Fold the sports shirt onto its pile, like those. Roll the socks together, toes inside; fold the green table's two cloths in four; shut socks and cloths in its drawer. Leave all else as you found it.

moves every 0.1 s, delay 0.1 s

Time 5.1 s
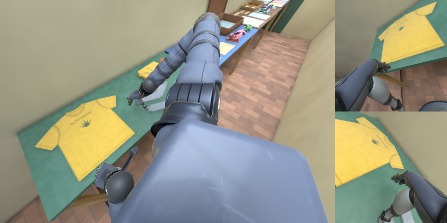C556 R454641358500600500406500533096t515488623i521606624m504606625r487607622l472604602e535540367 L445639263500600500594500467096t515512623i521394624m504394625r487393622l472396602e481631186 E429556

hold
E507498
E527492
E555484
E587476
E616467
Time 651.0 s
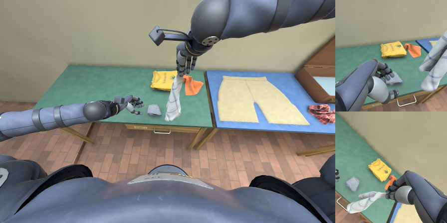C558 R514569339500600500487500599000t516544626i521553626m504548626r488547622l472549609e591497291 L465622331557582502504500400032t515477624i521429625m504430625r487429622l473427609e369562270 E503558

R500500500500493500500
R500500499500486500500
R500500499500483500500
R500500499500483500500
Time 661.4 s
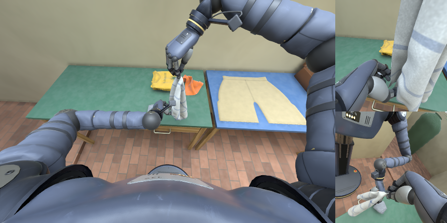C558 R511569336500600500416500446000t513545625i522552626m503550626r488547622l472549609e593532308 L502633336552582524541500409021t515470623i521434625m504433625r487433622l472431609e408594298 E503558

Lt501492498i500504499m500502500
Lt500501500i500499500m501500500
Lt500497500i500502500m500502500
Lt499506502i500499501r500504500l500504500
Lt500500501m500501500
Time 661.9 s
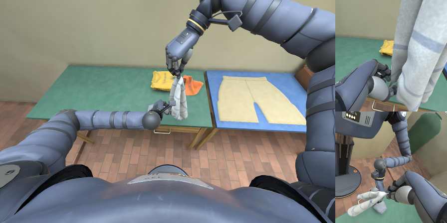C558 R511569336500600500416500446000t513545625i522552626m503550626r488547622l472549609e593532308 L502633336552582524541500409017t515467623i521436625m504434625r487434622l472432609e408594298 E503558

Lt500501501i500502500m500502500l500503500
Lt500499500i500501500m500500501
Lt501493498i500504499m500502500
Lt499500500i500499500m500499500
Lt500497499i500502499m500501499r500504500l500504500
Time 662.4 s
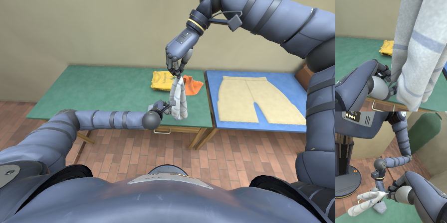C558 R511569336500600500416500446000t513545625i522552626m503550626r488547622l472549609e593532308 L502633336552582524541500409015t515467624i521438625m504436625r487437622l472435609e408594298 E503558

Lt499502501i500501500m500503500l500503500
Lt500499501i500503500m500504500l500504500
Li500502501m500504500
Lt500501500i500498500m500499500
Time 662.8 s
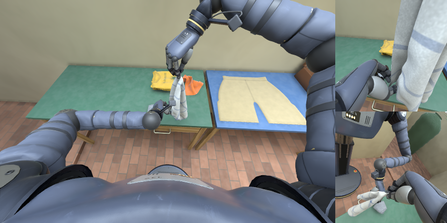C558 R511569336500600500416500446000t513545625i522552626m503550626r488547622l472549609e593532308 L502633336552582524541500409012t515466624i521440625m504438625r487441622l472438609e408594298 E503558

Lt500495499i500502500m500502500
Lt500499500
Lt500496499i500502500m500501500
Lt501492498i500504499m500502499r500504500l500504500
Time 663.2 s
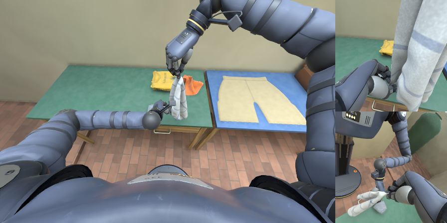C558 R511569336500600500416500446000t513545625i522552626m503550626r488547622l472549609e593532308 L502633336552582524541500409007t515463624i521442625m504441625r487441622l472440609e408594298 E503558

Lt500499500i500501500m499500500
Lt500496499i500502500m500502500r500504500
Lt500494498i500504499m500503500
Lt501491497i500505498m501503499r500502500l500501500
